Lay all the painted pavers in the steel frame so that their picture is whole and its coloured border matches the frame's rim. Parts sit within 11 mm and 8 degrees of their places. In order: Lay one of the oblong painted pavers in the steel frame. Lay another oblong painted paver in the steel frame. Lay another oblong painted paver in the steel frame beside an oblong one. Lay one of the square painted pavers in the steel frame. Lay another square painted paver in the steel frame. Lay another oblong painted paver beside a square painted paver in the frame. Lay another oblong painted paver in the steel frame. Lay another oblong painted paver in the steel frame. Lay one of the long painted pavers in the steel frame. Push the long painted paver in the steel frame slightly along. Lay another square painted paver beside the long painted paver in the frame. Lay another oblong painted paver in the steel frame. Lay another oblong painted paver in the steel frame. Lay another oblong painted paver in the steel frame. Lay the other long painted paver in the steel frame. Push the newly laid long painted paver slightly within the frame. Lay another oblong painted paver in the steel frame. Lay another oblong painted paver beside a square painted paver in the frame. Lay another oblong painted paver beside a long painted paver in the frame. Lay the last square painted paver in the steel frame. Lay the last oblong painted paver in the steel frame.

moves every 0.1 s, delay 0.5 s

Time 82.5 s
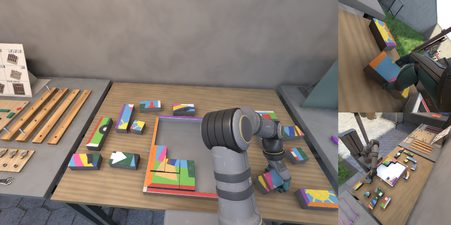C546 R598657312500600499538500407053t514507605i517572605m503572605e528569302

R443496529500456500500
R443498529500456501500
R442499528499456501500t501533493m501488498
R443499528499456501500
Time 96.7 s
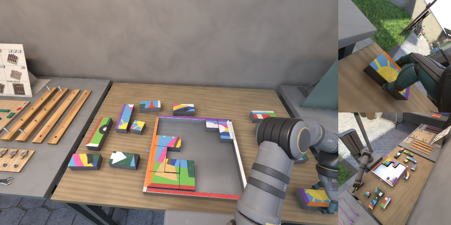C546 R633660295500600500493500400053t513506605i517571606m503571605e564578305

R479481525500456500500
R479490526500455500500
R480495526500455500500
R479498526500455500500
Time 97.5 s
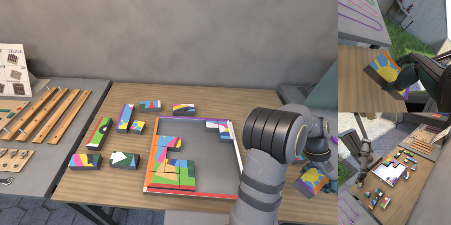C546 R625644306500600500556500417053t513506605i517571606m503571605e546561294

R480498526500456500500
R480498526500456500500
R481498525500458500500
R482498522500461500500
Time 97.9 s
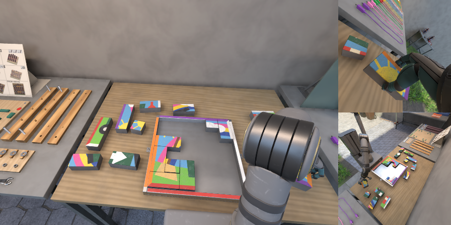C546 R617644316501600500592499462053t513506605i517571606m503571605e541554284

R484498520500465501500
R487497517500471501500
R489497514500475501500t501532494m501488498
R491497512501479500500
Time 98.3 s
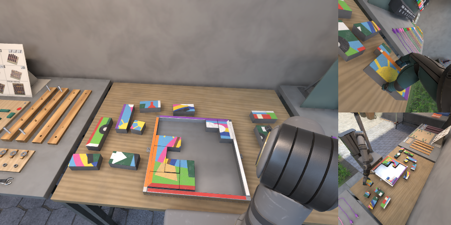C546 R611644324501600500599499512053t513506605i517571606m503571605e541550274

R492498511501481500500
R493498510501484500500
R494498509500486500500
R494497508500487500500
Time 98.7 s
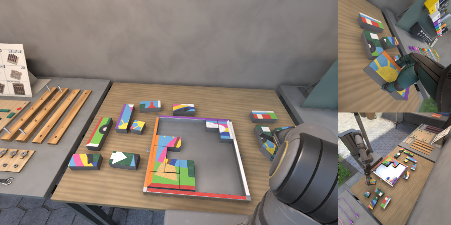C546 R606644331500600500587500549053t513506605i517571606m503571605e543549269

R495497507500487500500
R494498507500486500500
R494498507500486500500
R494498508500486500500
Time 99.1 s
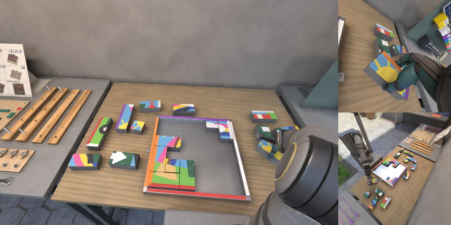C546 R603644335500600501575500567053t513506605i518571606m504571605e545549268

R494498508500486500500
R494498509500485500500
R493498509500484500500
R492498511500481500500
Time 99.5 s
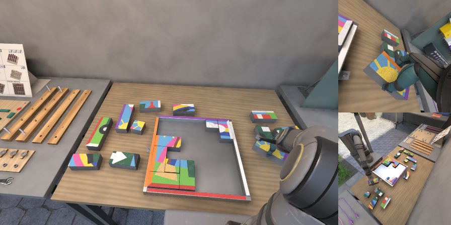C546 R601643337500600501564500577053t512506605i518571606m504571605e546549267

R491498512500479500500
R489498515500474500500
R487498517500470500500
R484498521500464500500
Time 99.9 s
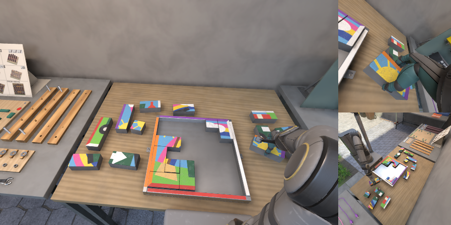C546 R599644340500600500550500586053t512506605i518571606m504571605e548549268

R482498524501459500500
R480498525501456500500e523512519
R480498526501455500500
R480498525500455500500
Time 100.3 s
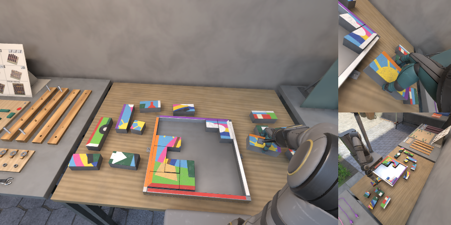C546 R596643344500600500527500596053t512506605i518571606m504571605e550550269

R480498526500455500500
R480498525500455500500
R480498526500456500500
R480498526500456500500
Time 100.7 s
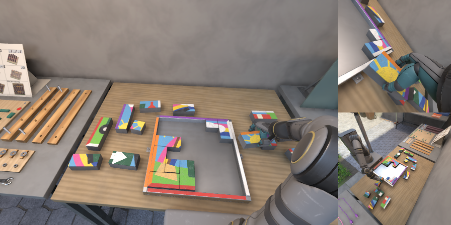C546 R590644352500600500482500598053t512506605i518571606m504571605e556553275

R480498526500456500500
R481497525500457500500
R482497523501460500500
R485497518501468500500
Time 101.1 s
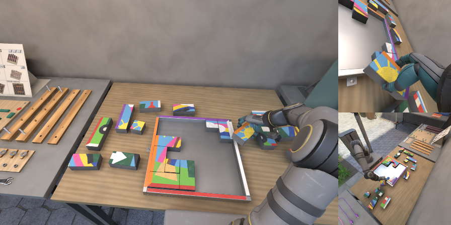C546 R583643360500600500435500576053t512506605i518571606m504571605e564559283

R489497513500476500500
R494497508500486500500t503532494
hold
hold
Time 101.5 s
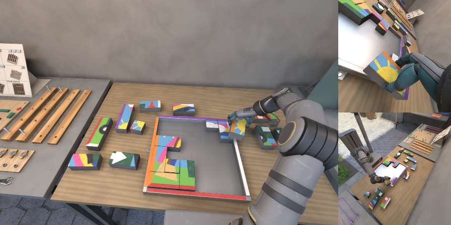C546 R577644369500600500406500535053t512506605i518571606m504571605e569570295

hold
hold
B500503500
B500511500
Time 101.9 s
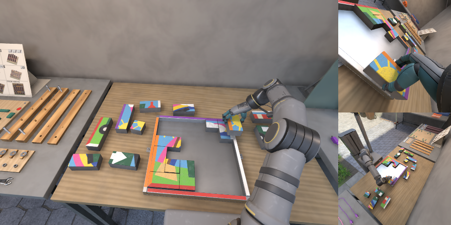C546 R573643373500600500400500510053t512506605i518571606m504571605e569581303

B500523500
B500536500
B500547499
R498498500 B500556499
B500563499
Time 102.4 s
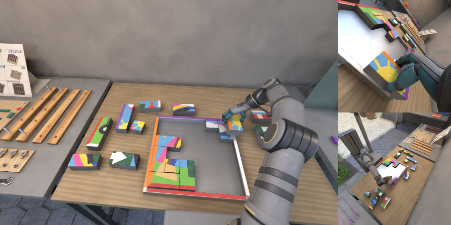C546 R573643373500600500400500508053t513506605i518571606m504571605e569581304

B500569499
B500571499
B499571499
B499569500
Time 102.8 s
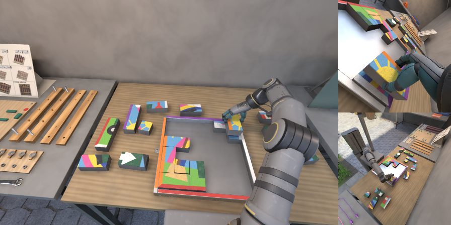C546 R573644373500600500400500508053t513506605i518571606m504571605e569581304

B500564500
B500557499
B500548499
B500537499
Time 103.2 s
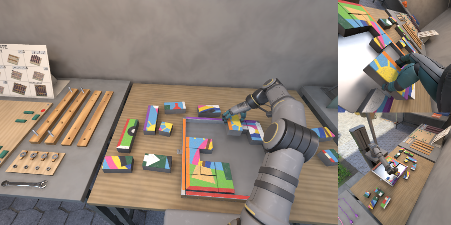C546 R573644373500600500400500508053t513506605i518571606m504571605e569582304

B500525500
B500512500
hold
hold
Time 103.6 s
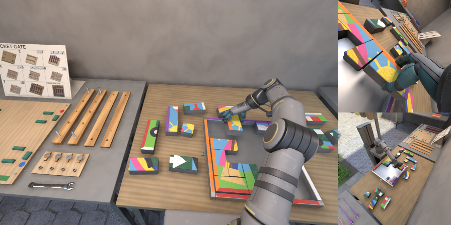C546 R573644373500600500400500508053t513506605i518571606m504571605e570581304

hold
hold
R500501499
R501505499501499499500
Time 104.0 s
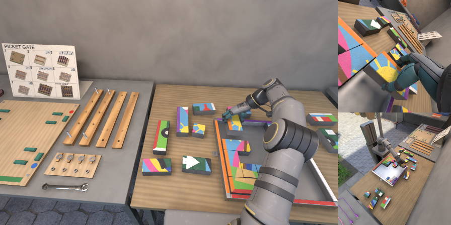C546 R574644373500600500400500508053t513506605i518571606m504571605e570582304

R501508499
R501508499
R501506500
R501505500501500500500
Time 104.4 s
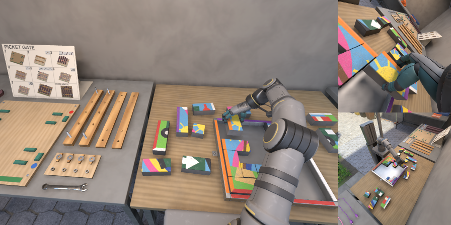C546 R573644373500600500400500508053t513506605i518571606m504571605e569582304

R500506500
R500510499
R500514500
R500517500
